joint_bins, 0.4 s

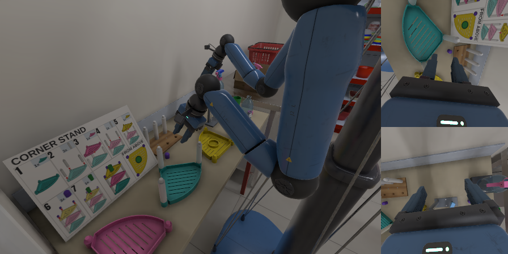R joints 19 16 111 11 -98 162, 582 -347 1125, 50 3 -86, 5 -100 0, 94. L joints -16 -16 137 -11 -98 -88, 394 167 1066, 42 7 -90, 89 -20 40, 36. Torso joints 831. Base. Camera 55 606 1460, 47 -70 -54, -83 -56 0

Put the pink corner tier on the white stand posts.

128 128 128 128 128 128 255 153 137 127 125 114 217 97 128 128 128 128
